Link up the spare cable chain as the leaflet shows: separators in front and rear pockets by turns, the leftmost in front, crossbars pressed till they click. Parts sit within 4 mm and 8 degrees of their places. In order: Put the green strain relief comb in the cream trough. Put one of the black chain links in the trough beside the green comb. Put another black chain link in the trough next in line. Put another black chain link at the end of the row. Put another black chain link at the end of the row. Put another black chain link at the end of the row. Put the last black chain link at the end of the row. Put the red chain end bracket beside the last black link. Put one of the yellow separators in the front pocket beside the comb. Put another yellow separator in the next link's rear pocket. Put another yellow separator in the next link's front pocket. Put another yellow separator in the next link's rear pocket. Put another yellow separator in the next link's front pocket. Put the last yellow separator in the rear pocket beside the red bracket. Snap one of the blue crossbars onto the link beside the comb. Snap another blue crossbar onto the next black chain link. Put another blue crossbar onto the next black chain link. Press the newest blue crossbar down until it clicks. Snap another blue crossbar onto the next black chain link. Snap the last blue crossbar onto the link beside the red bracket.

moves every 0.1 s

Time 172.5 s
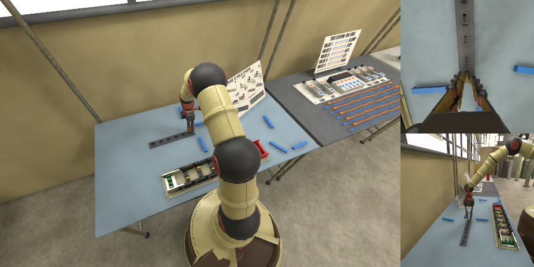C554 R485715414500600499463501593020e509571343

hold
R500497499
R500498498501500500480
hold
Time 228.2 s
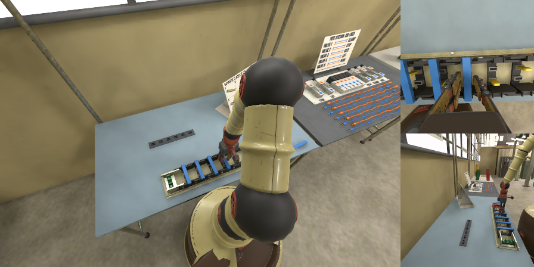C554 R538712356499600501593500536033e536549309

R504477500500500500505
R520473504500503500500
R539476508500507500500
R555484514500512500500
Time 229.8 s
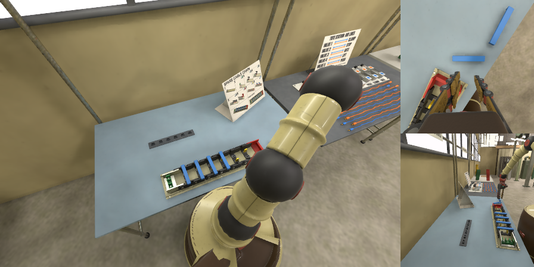C554 R621702378499600500580501440038e577561320

R567500516500524498500
R566500516500522499500
R563501515501520499500
R556503513501516499500
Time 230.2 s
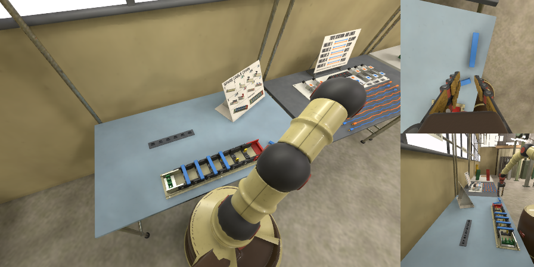C554 R651702386498600500554501416038e591572325

R546505511501511498500
R532507508500507498500
R520508505
R509506502
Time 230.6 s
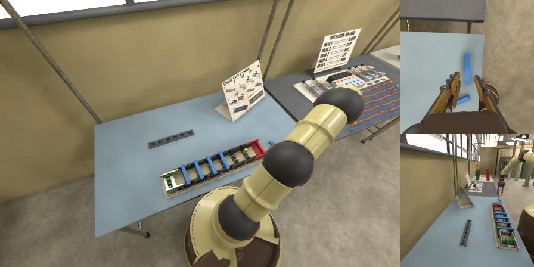C554 R664705390499600499544500410038e598582329

hold
hold
R499498498501500500500
hold
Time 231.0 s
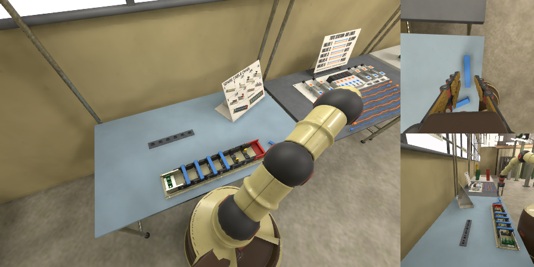C554 R666706390500600500544500410038e599582329

hold
R500509499
R500521499
R499532498
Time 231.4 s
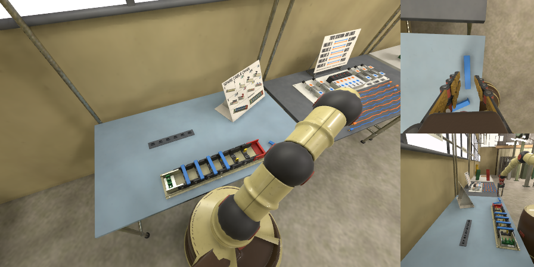C554 R666709390500600500544500410038e601585330

R500533498500501500500
R500527498
R500519499
R499508499
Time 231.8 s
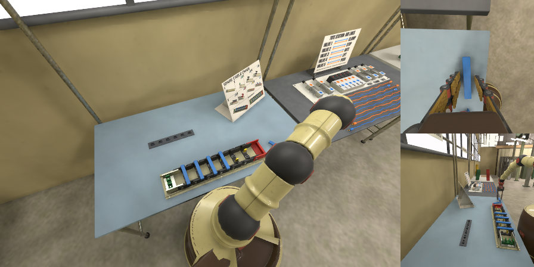C554 R666722390499600500543500410038e603592332

hold
hold
R500498498500500500473
hold
